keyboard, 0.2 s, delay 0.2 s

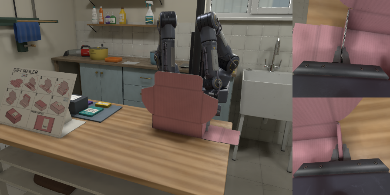R 62 461 1061, -28 76 -58, -90 0 44, 9. L 289 480 977, -20 86 -47, -92 -1 39, 3. Base. Camera 498, 0 32 95, 100 -1 0

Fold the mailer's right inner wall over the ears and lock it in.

R> a2 f2 w1 i2 q1 j3 z22 L> x3
